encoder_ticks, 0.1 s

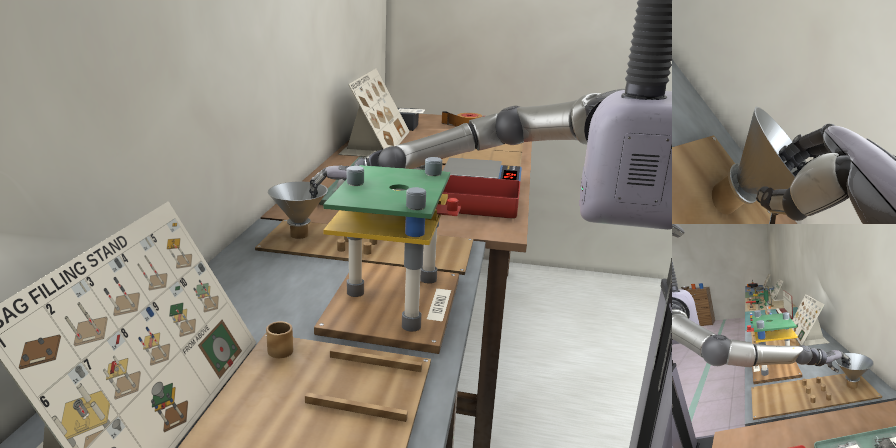R joints 71 48 91 69 -161 -11 67, 708 -225 104, 52 10 -85, 83 17 53, 25, tips 13 20 104, 17 57 105, 4 57 105, -10 57 102. Torso joints 770. Base. Camera 213 1151 617, 29 -88 -37, -95 -31 -1
2861,2594,3084,2832,216,1921,2810,25,13,20,104,17,57,105,4,57,105,-10,57,102,770,0,0,2048

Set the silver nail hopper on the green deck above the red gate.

2829,2550,3116,2760,243,1950,2757,16,13,24,104,17,51,105,4,52,105,-10,52,102,770,0,0,2048
